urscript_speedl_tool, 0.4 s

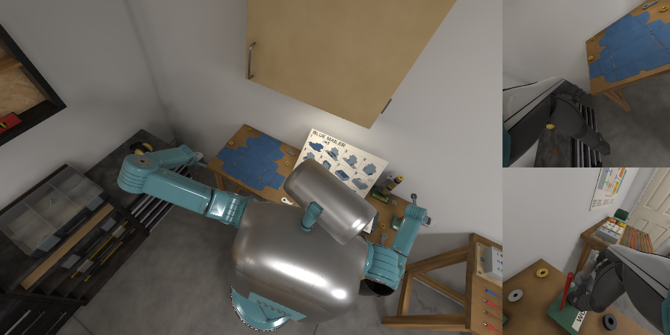R 870 1039 423, 16 91 37, 92 0 -40, 17, tips 18 24 107, 19 67 108, 6 45 63. L -225 958 637, -2 98 -17, -9 -17 -98, 96, tips 15 12 123, 21 -106 124, 4 -106 125. Base. Camera 1149, 3 82 57, 100 -4 0

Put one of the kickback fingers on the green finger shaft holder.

speedl(in_tool([-0.068, -0.002, 0.154, 0.00, 0.00, 0.00]), a=5) # right
rq_move(251) # right
set_thumb([0.000, 0.000, 0.000]) # right
set_index([0.000, 0.000, 0.000]) # right
set_middle([0.000, 0.000, 0.000]) # right
speedl(in_tool([0.000, 0.000, 0.000, 0.00, 0.00, 0.00]), a=5) # left
rq_move(0) # left
set_thumb([0.000, 0.000, 0.000]) # left
set_index([0.000, 0.000, 0.000]) # left
set_middle([0.000, 0.000, 0.000]) # left
set_base([0.000, 0.000, 0.000])
